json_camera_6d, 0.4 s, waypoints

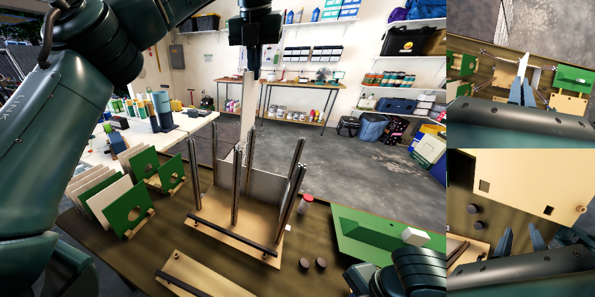R 279 355 306, 0 86 51, 14 51 -85, 34. L 84 -199 398, 14 66 74, 91 21 -36, 3. Base. Head 19 31. Camera 570, 0 -86 -51
{"right": {"position": [0.279, 0.355, 0.306], "rotation": [0.990, -0.073, 0.124, 0.144, 0.509, -0.848], "gripper": 0.034}, "left": {"position": [0.084, -0.199, 0.398], "rotation": [0.391, -0.724, 0.568, 0.910, 0.210, -0.359], "gripper": 0.003}, "base": [0.000, 0.000, 0.000], "head": [0.337, 0.534]}

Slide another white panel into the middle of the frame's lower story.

{"right": {"position": [0.279, 0.355, 0.306], "rotation": [0.990, -0.074, 0.123, 0.144, 0.509, -0.849], "gripper": 0.034}, "left": {"position": [0.084, -0.159, 0.422], "rotation": [0.399, -0.723, 0.565, 0.906, 0.214, -0.365], "gripper": 0.000}, "base": [0.000, 0.000, 0.000], "head": [0.337, 0.534]}
